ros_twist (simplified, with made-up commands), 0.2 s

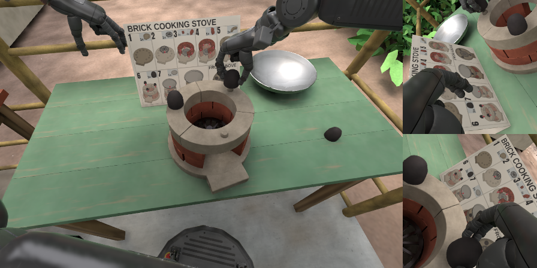R 521 21 1017, 0 0 -100, 43 90 0, 36, tips 14 20 124, 24 71 125, 7 71 125, -10 43 56, -22 42 51. L 519 384 1058, 0 0 -100, -37 93 0, 85, tips 15 4 125, 24 -96 126, 6 -96 125, -10 -40 66, -21 -39 60. Base. Head 11 52. Camera 98 17 1342, 56 12 -82, 20 -98 -1

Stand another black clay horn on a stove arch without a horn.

right_twist: {linear: {x: -0.003, y: -0.002, z: -0.012}, angular: {x: 0.00, y: 0.00, z: 0.00}}
right_gripper: {position: 0.021}
right_thumb: {thumb_x: 0.000, thumb_y: 0.000, thumb_z: 0.000}
right_index: {index_x: 0.000, index_y: 0.000, index_z: 0.000}
right_middle: {middle_x: 0.000, middle_y: 0.000, middle_z: 0.000}
right_ring: {ring_x: 0.000, ring_y: 0.000, ring_z: 0.000}
right_little: {little_x: 0.000, little_y: 0.000, little_z: 0.000}
left_twist: {linear: {x: 0.000, y: 0.000, z: 0.000}, angular: {x: 0.00, y: 0.00, z: 0.00}}
left_gripper: {position: 0.085}
left_thumb: {thumb_x: 0.000, thumb_y: 0.000, thumb_z: 0.000}
left_index: {index_x: 0.000, index_y: 0.000, index_z: 0.000}
left_middle: {middle_x: 0.000, middle_y: 0.000, middle_z: 0.000}
left_ring: {ring_x: 0.000, ring_y: 0.000, ring_z: 0.000}
left_little: {little_x: 0.000, little_y: 0.000, little_z: 0.000}
cmd_vel: {linear: {x: 0.000, y: 0.000}, angular: {z: 0.00}}
head: {pan: 0.00, tilt: 0.00}
